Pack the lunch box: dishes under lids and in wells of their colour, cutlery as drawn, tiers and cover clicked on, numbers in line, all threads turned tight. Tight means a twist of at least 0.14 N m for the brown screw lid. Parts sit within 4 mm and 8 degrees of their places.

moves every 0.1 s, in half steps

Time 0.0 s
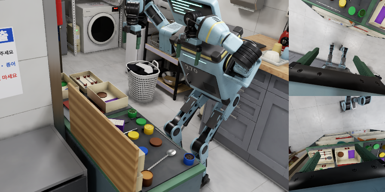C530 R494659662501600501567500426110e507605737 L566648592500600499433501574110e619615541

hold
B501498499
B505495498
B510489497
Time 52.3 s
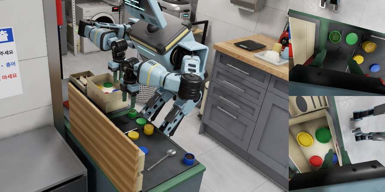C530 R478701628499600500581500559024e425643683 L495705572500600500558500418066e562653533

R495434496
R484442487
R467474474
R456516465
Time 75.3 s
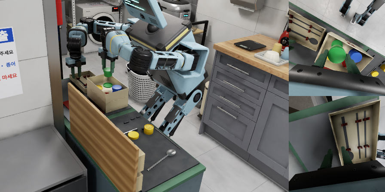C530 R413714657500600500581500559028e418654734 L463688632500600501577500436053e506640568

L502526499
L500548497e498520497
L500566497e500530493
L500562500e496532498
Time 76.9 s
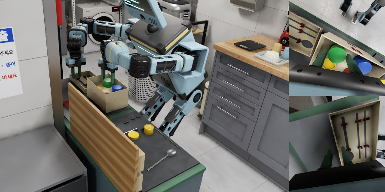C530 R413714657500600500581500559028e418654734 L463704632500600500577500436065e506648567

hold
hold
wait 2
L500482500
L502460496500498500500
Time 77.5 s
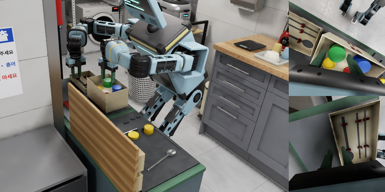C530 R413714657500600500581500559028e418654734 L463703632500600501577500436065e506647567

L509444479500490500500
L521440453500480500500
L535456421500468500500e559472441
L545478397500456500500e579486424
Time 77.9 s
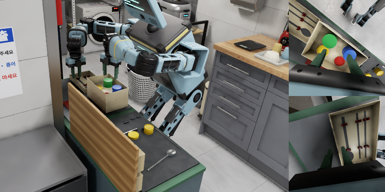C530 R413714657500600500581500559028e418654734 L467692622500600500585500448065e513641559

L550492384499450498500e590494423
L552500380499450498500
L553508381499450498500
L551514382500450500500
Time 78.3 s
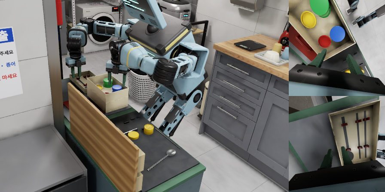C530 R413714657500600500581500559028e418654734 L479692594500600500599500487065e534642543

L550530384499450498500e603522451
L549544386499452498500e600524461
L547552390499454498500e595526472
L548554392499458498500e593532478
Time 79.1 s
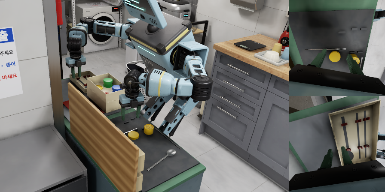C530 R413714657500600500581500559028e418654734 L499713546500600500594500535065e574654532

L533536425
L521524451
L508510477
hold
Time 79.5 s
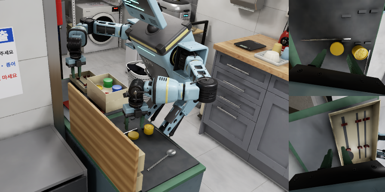C530 R413714657500600500581500559028e418654734 L503717537500600500594500535065e580656532

L500500500
hold
L500502500500500500508
L500514500
L498530501
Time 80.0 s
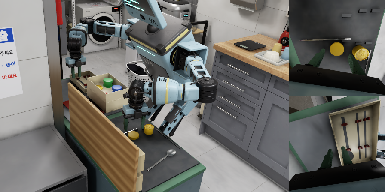C530 R413714657500600500581500559028e418654734 L503719537500600500594500535073e580656532

L498546501499500498500
L500554500
L500544500
L500526500
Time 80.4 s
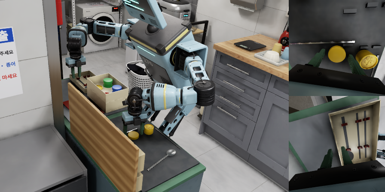C530 R413714657500600500581500559028e418654734 L503728537501600499594499535073e579660532

L500510500
hold
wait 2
L500500500500500500460
L500500500500500500460
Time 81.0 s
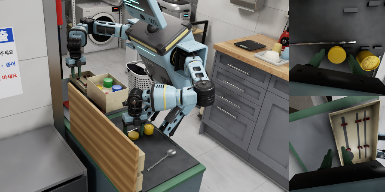C530 R413714657500600500581500559028e418654734 L503730537501600499594499535073e579660532

L500500500500500500460
L500500500500500500460
L500500500500500500490
L500500500500500500490
L500492500500500500490
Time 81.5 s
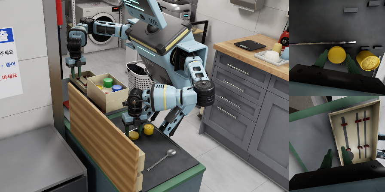C530 R413714657500600500581500559028e418654734 L503730537501600499594499535054e579660532

L501478502
L507458510
L515440521e518474502
L526436536
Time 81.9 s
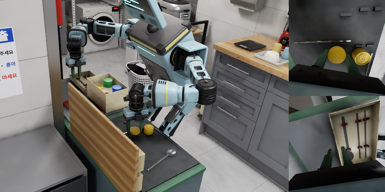C530 R413714657500600500581500559028e418654734 L504723539501600499594500535054e581657533

L537446552
L540464553502500499500
L532478541
L519490526
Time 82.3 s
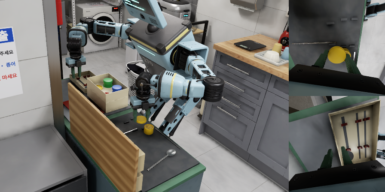C530 R413714657500600500581500559028e418654734 L512713549501600499594500535054e588655533

hold
hold
hold
L515500497493500497500
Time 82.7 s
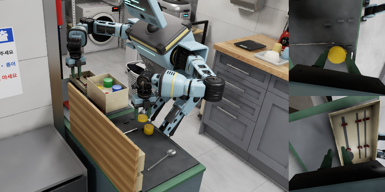C530 R413714657500600500581500559028e418654734 L513712551501600499594499535054e588655534

L531502492484500494500
L542512490477500492500
L540522491479500491500
L525528494485500493500
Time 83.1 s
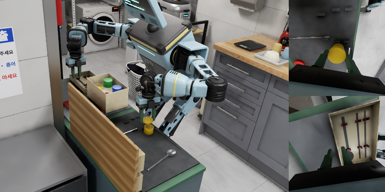C530 R413714657500600500581500559028e418654734 L521715549506599486594500535054e592656534

L510528497
L502524499
L500520500
L500516500
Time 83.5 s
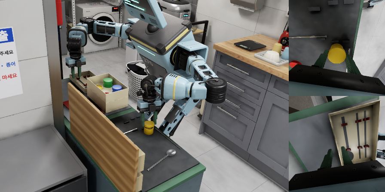C530 R413714657500600500581500559028e418654734 L522720548507598483594499535054e592657534

L500510497
L503502490
L505500487501500502500
L503502490510500503500
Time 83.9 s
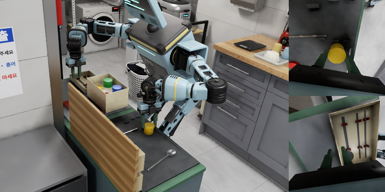C530 R413714657500600500581500559028e418654734 L523721547507598483594500535054e593658535

L500502497517500507500
L498504501521500509500
L501506502520500508500
L500510500513500505500
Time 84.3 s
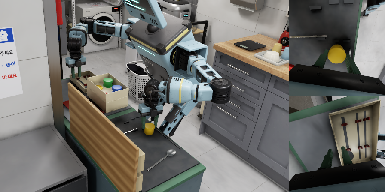C530 R413714657500600500581500559028e418654734 L523722547502600497594499535054e598658536

L500512500
L500516500
L500522500
hold
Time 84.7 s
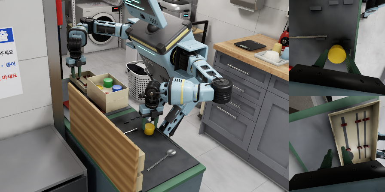C530 R413714657500600500581500559028e418654734 L523723546500600499594500535054e599658536

L500520500
hold
hold
L498494504
L491466509500504500500
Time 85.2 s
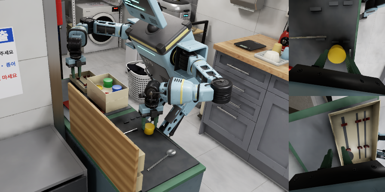C530 R413714657500600500581500559028e418654734 L522721547501600500594499535054e598658536

L474436526500514500500e476474490
L456424546500524500500e448470486
L435430564500534500500e420470481
L422440577500542500500
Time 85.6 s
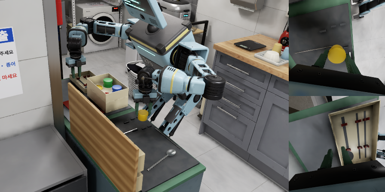C530 R413714657500600500581500559028e418654734 L512707558500600499599500515054e588653534

L417442584500544500500
L417442584500544500500
L417442584500546500500
L417444584502546499500e380460521
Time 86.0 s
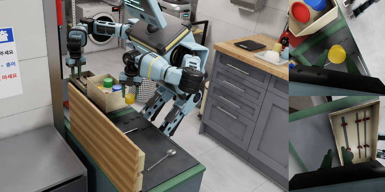C530 R413714657500600500581500559028e418654734 L494695576501600499598499481054e562647534

L415450585503546500500e381462533
L414458586501546502500e384472541
L412474587501546502500e387482548
L411486588501544502500e388486560
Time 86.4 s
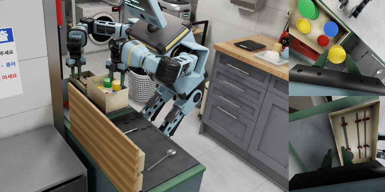C530 R413714657500600500581500559028e418654734 L476687594501600500586499450054e536640542

L410498591500536500500e391490571
L410502591498526501500
L411504588500514503500
L416504582
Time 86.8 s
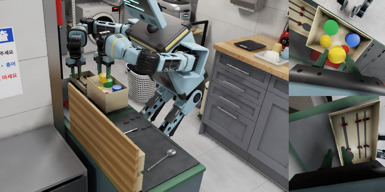C530 R413714657500600500581500559028e418654734 L457687614501600499577499436054e514639559

L436504562e443500565
L457502540e467498543
L480502517e487498519
hold
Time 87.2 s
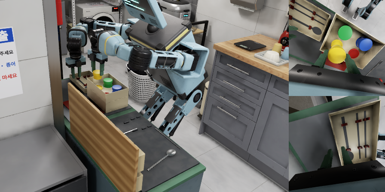C530 R413714657500600500581500559028e418654734 L449688622500600499577499436054e506639569

hold
L499498498
hold
hold
L500512500
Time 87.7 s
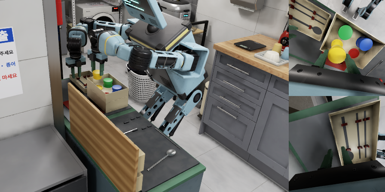C530 R413714657500600500581500559028e418654734 L449688622500600499577500436054e506639569

L500528500
L500550500
L502564499
L502562499
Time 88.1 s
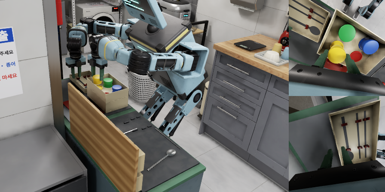C530 R413714657500600500581500559028e418654734 L449697622500600499577500436054e505644568

L500548500e497518500
L500530500
L500514500
hold
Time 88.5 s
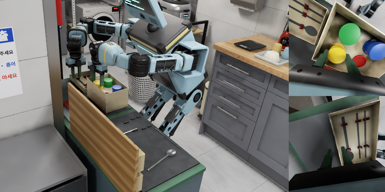C530 R413714657500600500581500559028e418654734 L449705622500600499577500436054e505647568

L500502500
hold
hold
L500502500500500500512
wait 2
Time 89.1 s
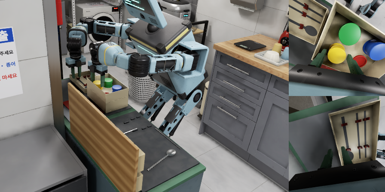C530 R413714657500600500581500559028e418654734 L449705622500600499577500436066e505647568

hold
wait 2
L500482500
L500462497
L504438488
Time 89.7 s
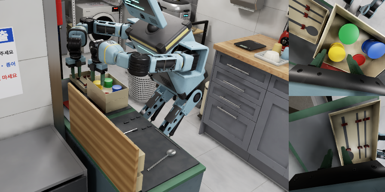C530 R413714657500600500581500559028e418654734 L449701622500600499577500436066e505646568

L509426471
L521438443
L531462416e552478446
L538486399500498500500
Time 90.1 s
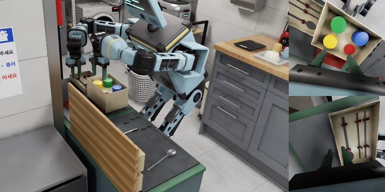C530 R413714657500600500581500559028e418654734 L453689610500600499577500436066e512640561

L542502389502492499500
L542512387502478499500
L545520387503458498500e579510442
L544526390505436497500
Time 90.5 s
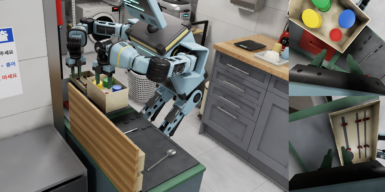C530 R413714657500600500581500559028e418654734 L462691586500600501587500450066e528642546

L542530389505420497500
L540534391506412498500
L540534391507410500500
L540534391507410500500e578518472
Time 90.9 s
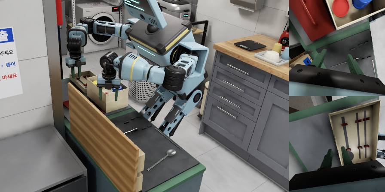C530 R413714657500600500581500559028e418654734 L470697566500600505600500502066e545648537

L540534391506410501500e573516478
L537532390505410504500e569514483
L537532390506410505500e567514487
L538530387506410505500
